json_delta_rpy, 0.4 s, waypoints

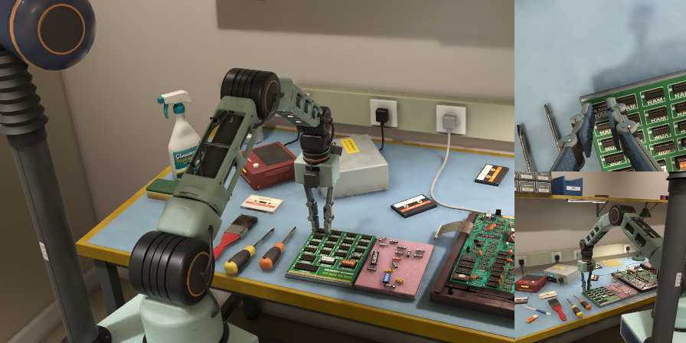R 626 145 862, 0 0 -100, 27 -96 0, 19. Base. Camera -585 -769 1815, 65 60 -46, 63 -77 -10

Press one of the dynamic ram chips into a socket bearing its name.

{"arm": {"position": {"x": 0.0, "y": 0.0, "z": -1.0}, "rotation": {"roll": -0.1, "pitch": 0.4, "yaw": 0.0}, "grip": 0.00}, "base": {"forward": 0.0, "left": 0.1, "turn_left": 0.0}}
